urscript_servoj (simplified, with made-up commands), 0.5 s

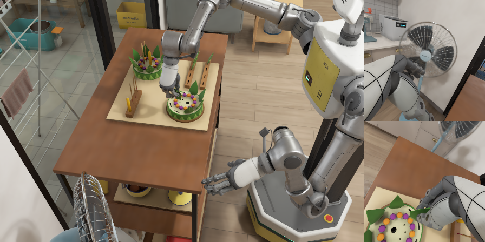R joints 97 52 -90 96 103 -63 7, 670 -137 169, -23 -29 -93, 55 75 -37, 3, tips 17 42 134, 26 60 136, 7 61 135, -10 43 70. L joints 24 24 14 137 25 -100 67, 600 342 228, 50 -53 -68, -78 -62 -9, 104, tips 9 10 133, 25 -112 135, 7 -113 135, -11 -113 131. Torso joints 690. Camera 793 961 1155, -9 -68 -73, -99 16 -3
right: servoj([1.6891, 0.9107, -1.5650, 1.6714, 1.7967, -1.0999, 0.1276])
right: rq_move(248)
right: set_thumb([0.017, 0.042, 0.134])
right: set_index([0.026, 0.060, 0.136])
right: set_middle([0.007, 0.061, 0.135])
right: set_ring([-0.010, 0.043, 0.070])
left: servoj([0.4248, 0.4130, 0.2397, 2.3824, 0.4368, -1.7474, 1.1746])
left: rq_move(0)
left: set_thumb([0.009, 0.010, 0.133])
left: set_index([0.025, -0.112, 0.135])
left: set_middle([0.007, -0.113, 0.135])
left: set_ring([-0.011, -0.113, 0.131])
set_torso([0.690])

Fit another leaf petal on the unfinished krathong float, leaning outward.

right: servoj([1.6461, 0.8469, -1.6265, 1.6466, 1.7013, -1.0136, 0.2710])
right: rq_move(255)
right: set_thumb([0.017, 0.044, 0.134])
right: set_index([0.026, 0.058, 0.135])
right: set_middle([0.007, 0.060, 0.135])
left: servoj([0.4247, 0.4132, 0.2417, 2.3837, 0.4392, -1.7480, 1.1746])
